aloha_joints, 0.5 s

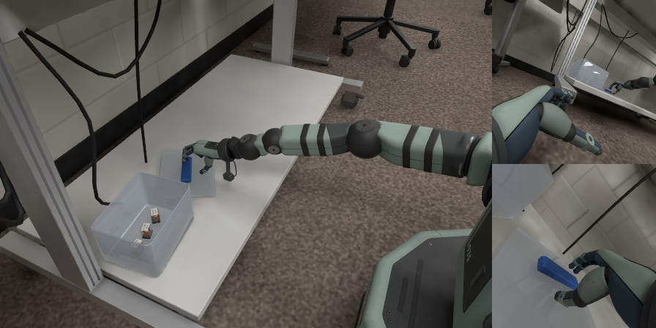R joints 79 17 79 31 9 8 -79, 803 -204 190, 49 4 -87, 87 8 49, 46, tips 13 10 105, 20 68 106, 5 69 105, -8 34 55. L joints 36 60 65 96 -69 -14 -47, 400 190 104, 33 -93 -14, -92 -29 -25, 81, tips 13 10 103, 18 -89 104, 3 -89 105, -11 -90 102. Torso joints 13. Camera 306 474 891, 33 -69 -64, -90 -44 0
[0.624, 1.043, 1.139, 1.677, -1.200, -0.236, -0.821, 1.00, 0.013, 0.010, 0.103, 0.018, -0.089, 0.104, 0.003, -0.089, 0.105, -0.011, -0.090, 0.102, 1.385, 0.295, 1.373, 0.548, 0.149, 0.140, -1.386, 0.56, 0.013, 0.010, 0.105, 0.020, 0.068, 0.106, 0.005, 0.069, 0.105, -0.008, 0.034, 0.055, 0.013]

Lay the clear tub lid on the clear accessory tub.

[0.624, 1.043, 1.139, 1.677, -1.199, -0.236, -0.820, 1.00, 0.013, 0.010, 0.103, 0.018, -0.089, 0.104, 0.003, -0.089, 0.105, -0.011, -0.090, 0.102, 1.368, 0.284, 1.366, 0.523, 0.131, 0.129, -1.384, 0.60, 0.013, 0.007, 0.105, 0.020, 0.068, 0.106, 0.005, 0.068, 0.105, -0.008, 0.034, 0.056, 0.013]
